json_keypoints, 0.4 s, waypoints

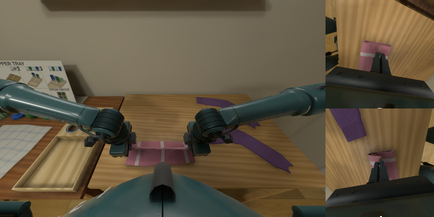R 335 -119 170, 20 1 -98, -98 -6 -20, 4. L 332 140 174, 20 1 -98, 98 5 20, 3. Base. Head 0 43. Camera 112 0 595, 73 0 -68, 0 -100 0
{"right": {"points": [311.8, -120.6, 287.8, 347.0, -118.1, 172.5, 323.7, -119.5, 167.8]}, "left": {"points": [307.7, 138.3, 291.2, 343.6, 140.6, 176.1, 320.8, 139.5, 171.3]}, "base": [0.0, 0.0, 0.000], "head": [-0.001, 0.751]}

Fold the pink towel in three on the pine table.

{"right": {"points": [264.7, -124.2, 255.7, 307.3, -121.0, 143.0, 285.5, -122.3, 137.0]}, "left": {"points": [262.7, 135.9, 258.3, 308.1, 138.7, 146.6, 284.0, 137.6, 139.6]}, "base": [0.1, 0.0, 0.000], "head": [-0.001, 0.750]}
